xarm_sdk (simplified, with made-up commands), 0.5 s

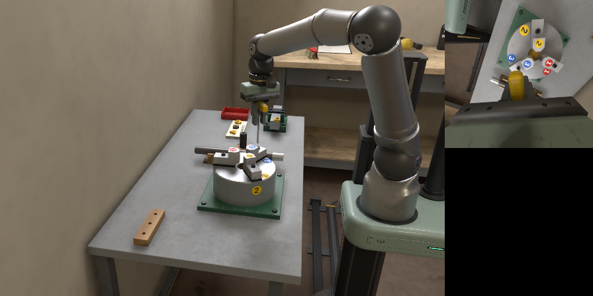R -84 -388 235, 0 0 -100, 53 -85 0, 17. Base. Camera 1021 -273 677, -88 -18 -44, -20 98 0
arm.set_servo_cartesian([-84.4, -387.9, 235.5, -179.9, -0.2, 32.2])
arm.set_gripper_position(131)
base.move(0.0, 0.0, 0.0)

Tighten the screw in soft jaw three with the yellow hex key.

arm.set_servo_cartesian([-85.2, -386.9, 236.1, -180.0, -0.3, 97.8])
arm.set_gripper_position(1)
base.move(-0.1, 0.0, 0.0)
